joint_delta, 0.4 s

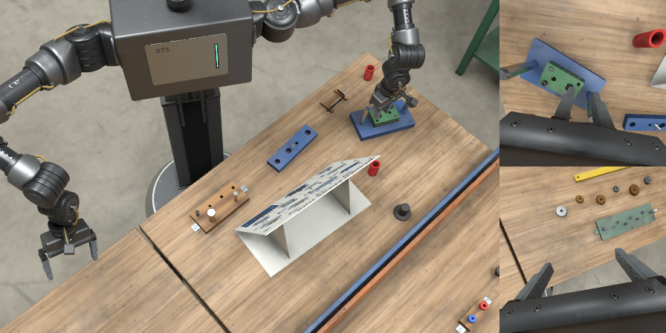R joints 109 52 -117 112 -67 -18 -57, 560 -391 271, 40 -11 -91, 35 -90 26, 110. L joints 73 108 -110 115 -55 -10 -63, 172 614 122, 0 0 -100, 41 -91 0, 30. Torso joints 903. Base. Camera 1122 -52 1679, -47 11 -88, 21 98 1

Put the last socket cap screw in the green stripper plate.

R499500500498501500498500 L513391538621419431726500 B500500500
